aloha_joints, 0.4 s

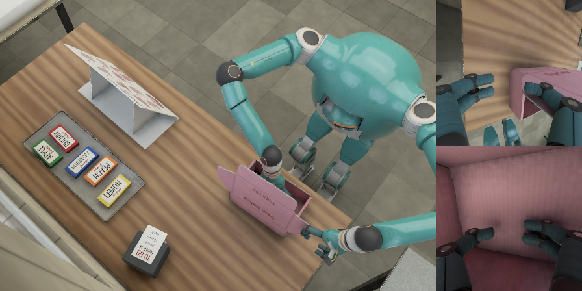R joints 120 49 -102 104 -88 48 -16, 501 -9 9, 12 28 -95, 11 -96 -26, 43, tips 0 -31 130, 12 30 131, -12 27 128. L joints 110 78 -81 92 -63 59 -51, 594 195 136, 20 -47 -86, 5 -87 49, 45, tips 0 31 129, 12 -30 131, -12 -31 131. Torso joints 397. Base. Camera 1028 188 1479, -34 -30 -89, -65 76 -1
[1.916, 1.353, -1.422, 1.612, -1.106, 1.021, -0.882, 0.35, 0.000, 0.031, 0.129, 0.012, -0.030, 0.131, -0.012, -0.031, 0.131, 2.094, 0.852, -1.784, 1.810, -1.534, 0.831, -0.271, 0.34, 0.000, -0.031, 0.130, 0.012, 0.030, 0.131, -0.012, 0.027, 0.128, 0.397, 0.000, 0.000, 0.000]

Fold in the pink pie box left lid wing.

[1.909, 1.469, -1.475, 1.945, -1.267, 0.754, -0.434, 0.35, 0.000, 0.032, 0.129, 0.012, -0.031, 0.130, -0.012, -0.030, 0.131, 2.056, 0.847, -1.796, 1.803, -1.562, 0.785, -0.267, 0.40, 0.000, -0.031, 0.130, 0.012, 0.032, 0.132, -0.012, 0.040, 0.139, 0.399, 0.000, 0.000, 0.000]
